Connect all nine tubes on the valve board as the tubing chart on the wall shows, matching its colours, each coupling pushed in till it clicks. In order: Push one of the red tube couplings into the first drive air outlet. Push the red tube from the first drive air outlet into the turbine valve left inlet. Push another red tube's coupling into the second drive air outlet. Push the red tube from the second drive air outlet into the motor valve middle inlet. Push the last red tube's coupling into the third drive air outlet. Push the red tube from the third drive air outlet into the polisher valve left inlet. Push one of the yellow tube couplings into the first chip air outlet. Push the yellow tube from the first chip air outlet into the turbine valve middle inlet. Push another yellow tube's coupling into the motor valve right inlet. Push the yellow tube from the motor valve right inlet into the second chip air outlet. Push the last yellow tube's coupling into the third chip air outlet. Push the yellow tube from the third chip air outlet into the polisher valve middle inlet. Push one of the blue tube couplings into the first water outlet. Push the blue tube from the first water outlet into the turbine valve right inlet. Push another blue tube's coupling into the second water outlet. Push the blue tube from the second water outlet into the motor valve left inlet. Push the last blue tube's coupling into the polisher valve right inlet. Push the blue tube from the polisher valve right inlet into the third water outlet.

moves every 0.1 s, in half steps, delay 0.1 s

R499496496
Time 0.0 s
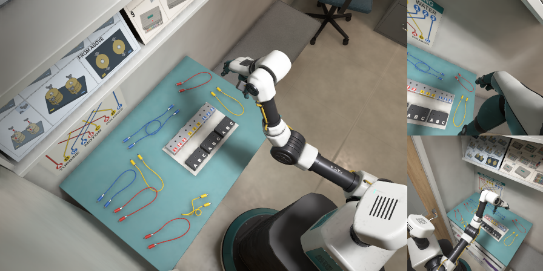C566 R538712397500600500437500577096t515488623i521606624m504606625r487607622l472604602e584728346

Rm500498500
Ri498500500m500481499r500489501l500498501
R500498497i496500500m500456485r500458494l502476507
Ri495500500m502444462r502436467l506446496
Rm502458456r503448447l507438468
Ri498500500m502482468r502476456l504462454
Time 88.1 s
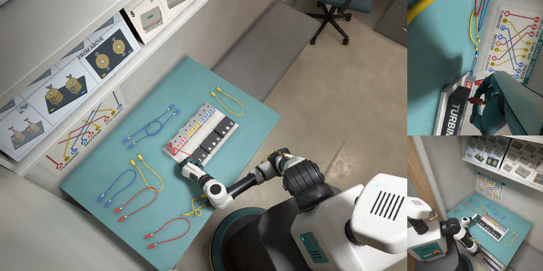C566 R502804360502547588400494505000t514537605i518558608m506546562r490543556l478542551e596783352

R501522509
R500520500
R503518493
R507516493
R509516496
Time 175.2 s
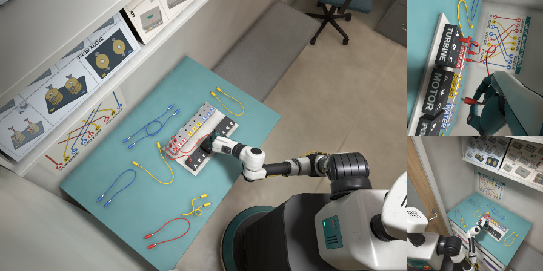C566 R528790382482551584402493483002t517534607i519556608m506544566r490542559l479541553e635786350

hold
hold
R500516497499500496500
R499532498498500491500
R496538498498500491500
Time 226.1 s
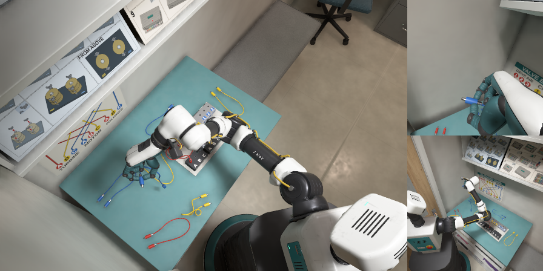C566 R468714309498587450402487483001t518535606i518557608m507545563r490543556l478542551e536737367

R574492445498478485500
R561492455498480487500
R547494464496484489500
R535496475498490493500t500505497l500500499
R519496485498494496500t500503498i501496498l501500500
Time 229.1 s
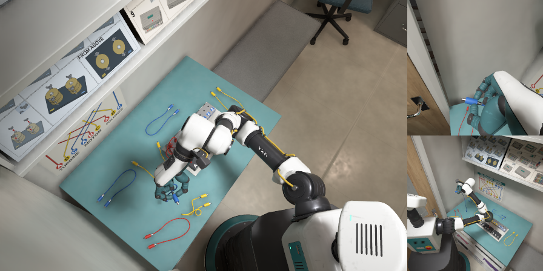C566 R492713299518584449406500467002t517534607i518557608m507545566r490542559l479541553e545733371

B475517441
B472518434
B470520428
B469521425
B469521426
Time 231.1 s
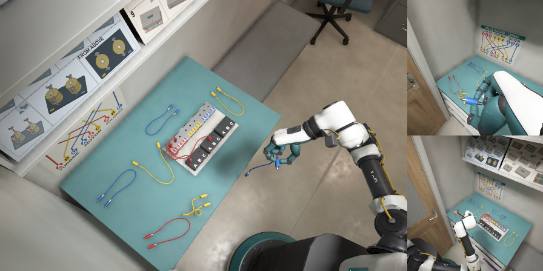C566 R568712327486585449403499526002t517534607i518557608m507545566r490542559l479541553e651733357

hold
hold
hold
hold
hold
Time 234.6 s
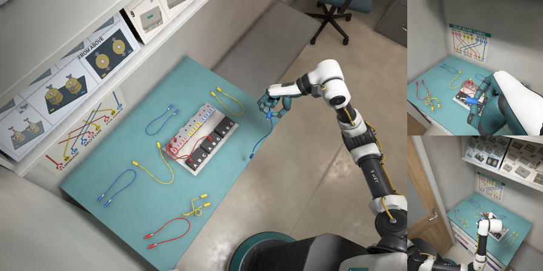C566 R565715372475585453410498544001t517534606i518557608m507545566r490542559l479541553e650731357

R528524608500524497500t501506497i501494497m500500497r499501498
R529524592501522499500
R524524569501518499500
R517530549501516496500t500507497r500500499
R506546522501510493500
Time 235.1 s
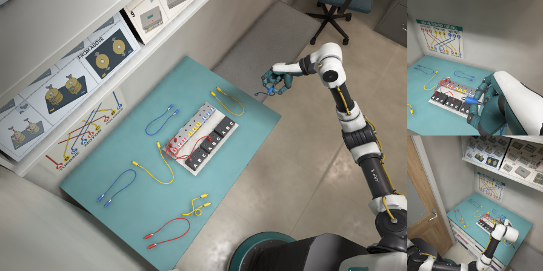C566 R571721399469585457419500559001t518535606i519557608m507545563r489543557l478542551e650730358

R496562502502508489500t500505498i501496498
R487578482502504486500t500503499i500497499m500500501
R475588468501502484500m500500502r500499501l501499501
R464594450500500489500m500500503r500499502l501499502
R454598435498498490500r500499502
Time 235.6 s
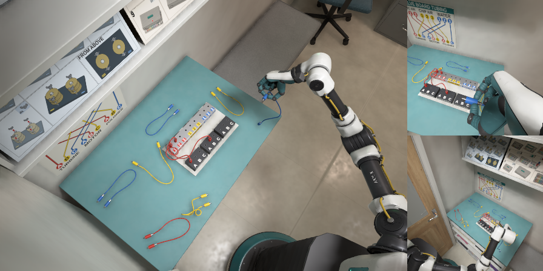C566 R570739399475588460423507564001t517535606i518558608m507544564r490543556l478541551e651736356

R449598423498494493500
R446594417497494497500
R445592416497494503500
R445592416
R443592417499496507500
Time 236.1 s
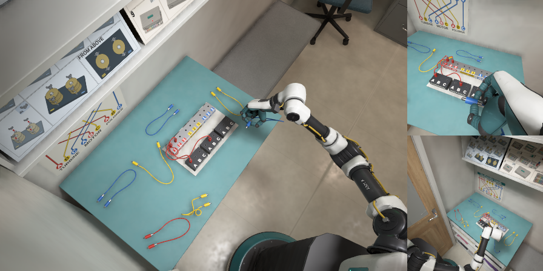C566 R557764381480588457422512561001t517534607i518558608m507544566r490542559l479541553e648754347

R443594417497496509500
R445596418499498510500
R445596421499498510500
R445596421500500511500
R448594424502500510500
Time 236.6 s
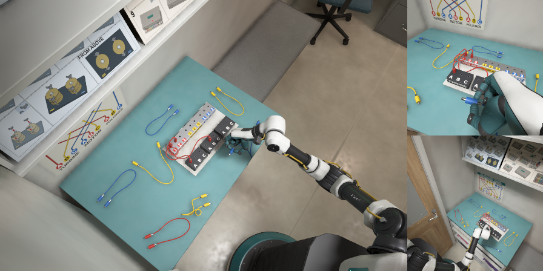C566 R544785364476586455420508559001t517534607i518558608m507544566r490542559l479541553e639774329

R452588428503500508500m500500501r500500501l500500501
R458574436504502507500
R468558446
R477544457503502503500
R488522475
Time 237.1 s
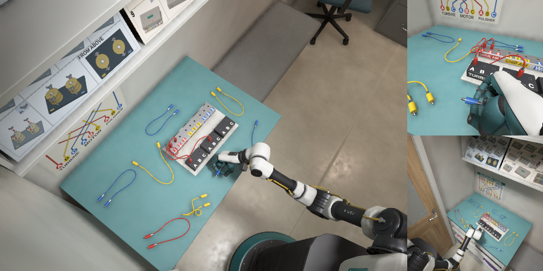C566 R531809345470585457419501559001t517534607i518558608m507544567r490542560l478541554e631785308

R495508490501500501500
hold
R501496499
hold
hold
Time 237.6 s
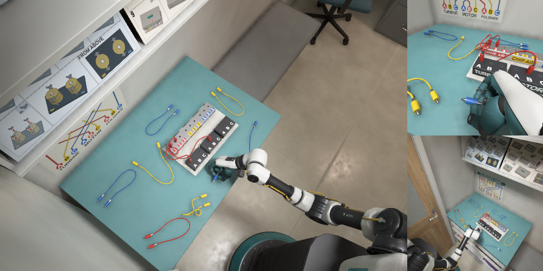C566 R529812343469585458419500559001t517534607i518558608m507544567r490542560l478541554e630786304

R492504503
R482512508
R479518511
R483520509
R490516505
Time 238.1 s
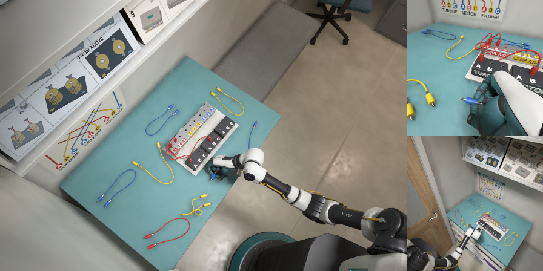C566 R526815344469585457419500559001t517534607i518558608m507544567r490542560l478541554e627785305

R497510500
R500502497
hold
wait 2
R500496497499500501500t500502499i500498499
Rt500501500i500499500
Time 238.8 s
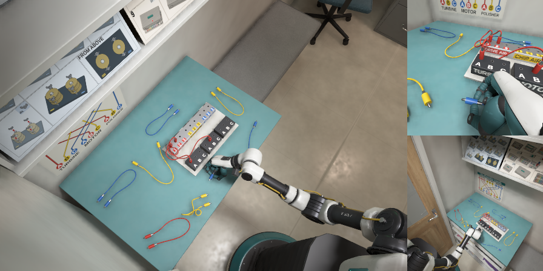C566 R525818345469585458419500559001t517534607i518558608m507544567r490542560l478541554e626784305

R501498499500500500500t500498500i500502500
Rt500496500i499504500
Rt500491501i499510499m500500502r500499502l500500501
Rm500499504r500498503l501499503
Rt500496499i499505499m500499505r500499505l501499504
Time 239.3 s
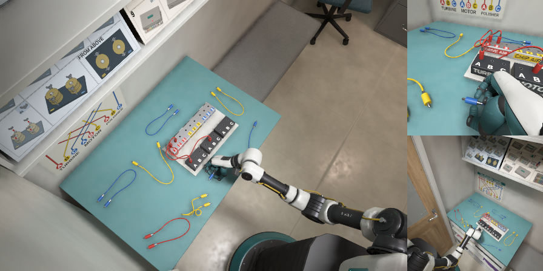C566 R525818345469585457419500559008t517530607i518562608m507544567r490542560l478541554e626784305

Rt500500499i500501500m500499505l501499503
Rr500500502l500500502
Rr500500502l500500502
hold
hold
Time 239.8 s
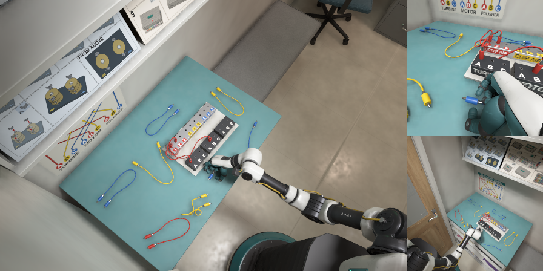C566 R525818345469585457419500559014t517526607i517567608m507543574r490540565l479539559e626784305

R501490499
R501482499
R501468499
R500458497m500500501
R500444497
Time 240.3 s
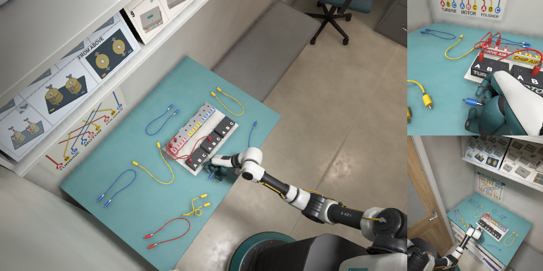C566 R525815345469585457419500559014t517526607i517567608m507543574r490540566l479539560e626784305

R501440496
R501458499
R501480499
hold
hold
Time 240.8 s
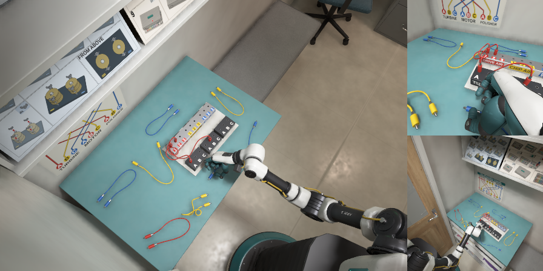C566 R526805345469585457419500559014t517527607i517567608m507543574r490540566l479539560e625783307

hold
R507464501503508500500
R512430505503518500500
R508400512503526500500
R496388516503532500500
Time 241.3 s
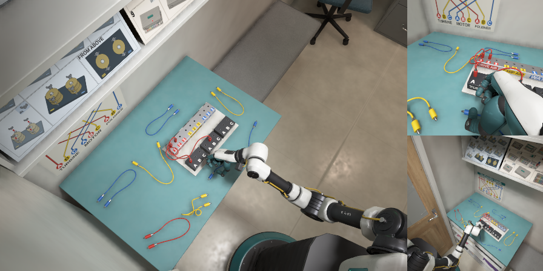C566 R527797346465585461424499565014t517527607i517567608m507543574r490540566l479539560e625783307

R484380520501534499500
R477380522500536500500
R473380524500536500500
R472384521500536500500
R474388519499534501500
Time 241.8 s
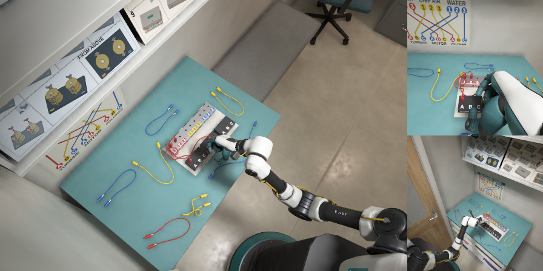C566 R522768353455585473447499585014t517527607i517567608m507543574r490540566l479539560e611777306

R477400516499530501500
R481414515500524500500
R486432509500520500500
R493458504
hold
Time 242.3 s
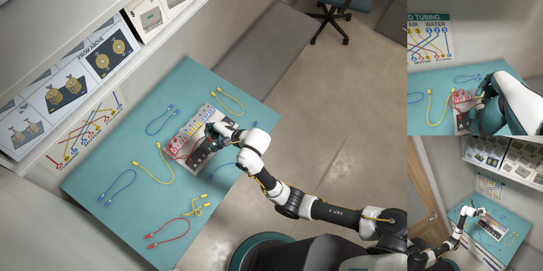C566 R516748357450585483466499594014t517527607i517567608m507543574r490540566l479539560e594764306

hold
hold
E498499
E481497
E451492
E420486
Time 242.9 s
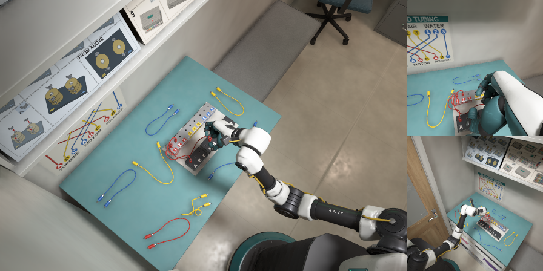C566 R516747358450585483468499595014t517527607i517567608m507543574r490540566l479539560e593763306

E400482
E400482
E421486
hold
hold
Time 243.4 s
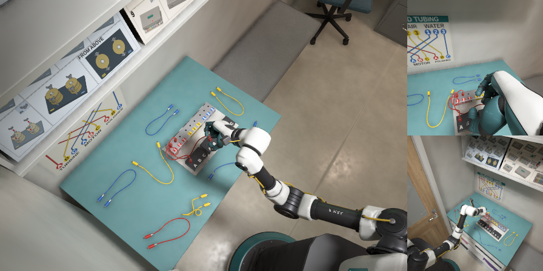C566 R516747358450585483468499595014t517527607i517567608m507543574r490540566l479539560e593763306

R501496496
hold
hold
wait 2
B500500502
B499499509
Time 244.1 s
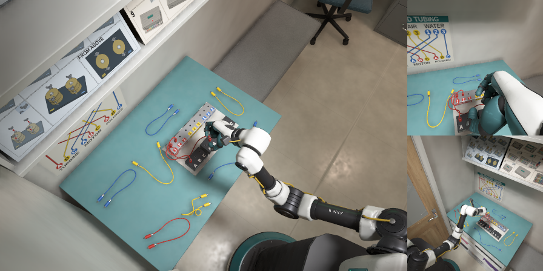C566 R516747358450585483468499595014t517527607i517567608m507543574r490540566l479539560e593763306

B498497521
B498495535
B497493546
B496492556
B496491564
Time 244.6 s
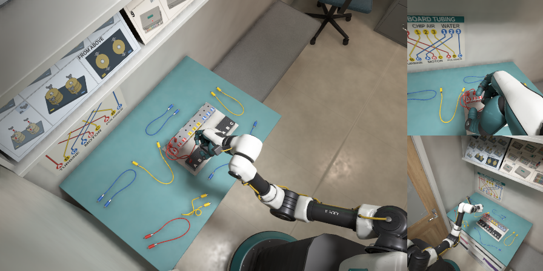C566 R506747347452585478458499591014t517527607i517567608m507543574r490540566l479539560e588763303

B496490570
B495489573
B495489575
B495489575
B495490570
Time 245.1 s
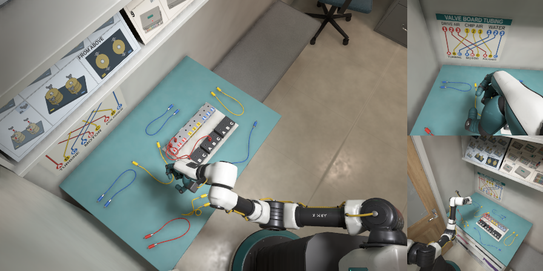C566 R485747313459585466436499577014t517527607i517567608m507543574r490540566l479539560e575763292

B496491565
B496492557
B497493548
B498495537
B498496524
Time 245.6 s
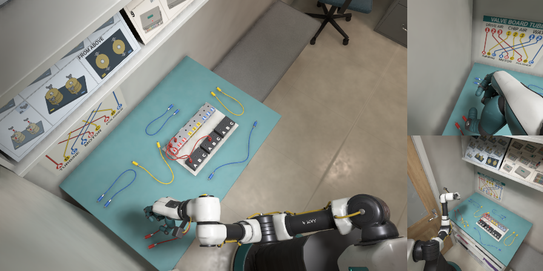C566 R475747280468585458420499560014t517527607i517567608m507543574r490540566l479539560e567763281

B499498512
hold
hold
B500500500
R501502499
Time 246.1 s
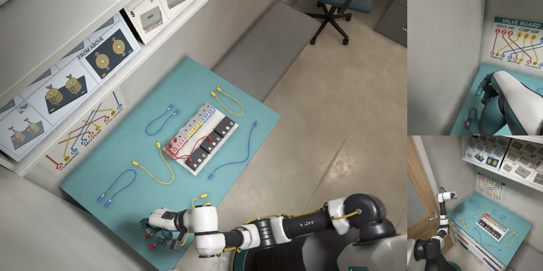C566 R474747273470585456417499556014t517527607i517567608m507543574r490540566l479539560e566763278

R503514500e498518504
R503530500e497536503
R503548497e496552501
R502554496e499556501
R502552496500500500500e499554501
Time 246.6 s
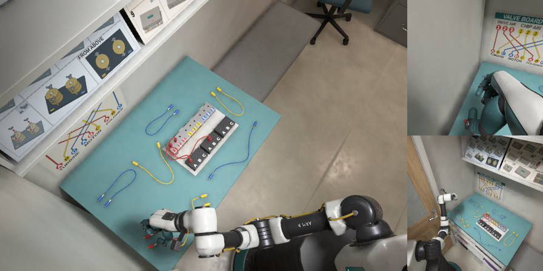C566 R473753273470585456417500556014t517527607i517567608m507543574r490540566l479539560e566769278

R503546497e497550503
R504540499e494548502
R503536500e491546502
R501538499e491548502
R501538499e491548502
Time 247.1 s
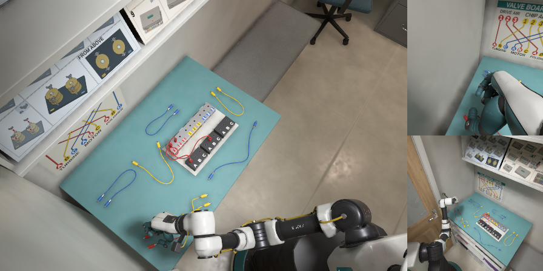C566 R473766273470585456417500556014t517527607i517567608m507543574r490540566l479539560e565782278

R503540497e493550501
R504536499e490548501
R504528499e487546501
R504512499e487530501
hold
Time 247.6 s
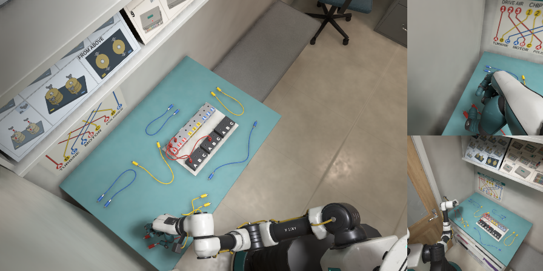C566 R473776273470585456417500556014t517527607i517567608m507543574r490540566l479539560e563794278

R503492497
hold
hold
hold
R499528501500508500500
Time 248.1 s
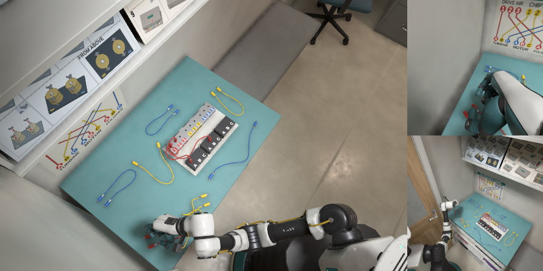C566 R474776273470585456417499556014t517527607i517567608m507543574r490540566l479539560e562795278

R496560504500518500500
R496586504499524499500
R496594504500526500500
R497592505500526500500
R498582504500524500500
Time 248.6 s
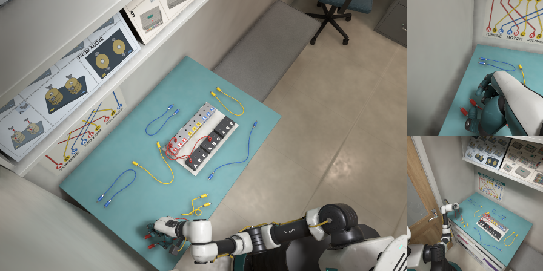C566 R472791274465585461426500567014t517527607i517567608m507543574r490540566l479539560e569802276

R501564504501518501500
R501550501501514501500
R503528500
hold
hold
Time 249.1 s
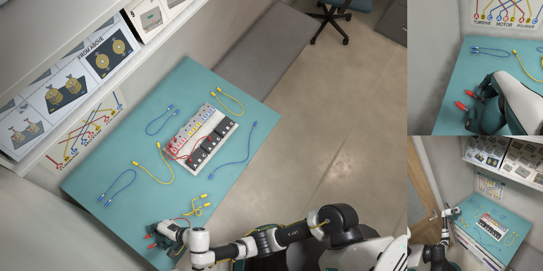C566 R471807276459585466436500577014t517527607i517567608m507543574r490540566l479539560e576807274

hold
R487518485500536500500t500503500i500498500
R475536472500566500500t500503499i500497499m500500499r500500499l500500499
R474544464500554500500t500503500i500497500m500501500r500499500l501500500
R484538476t500501499i500498499m500500499r500500499
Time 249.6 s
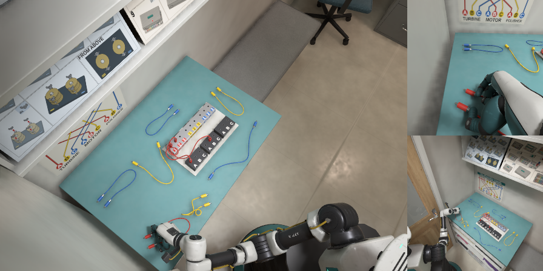C566 R469811274454585475454501589011t517528606i517566608m507543574r490540566l478539560e575805267

R495528491t500501500i500499500m499500500r500500501
R502514496i500498499r500501500
R503506495t500499500i500500501
R505506493t500501500i500498500r500500499l500500499
R503504495t501500500i500500501r500499500l500499500
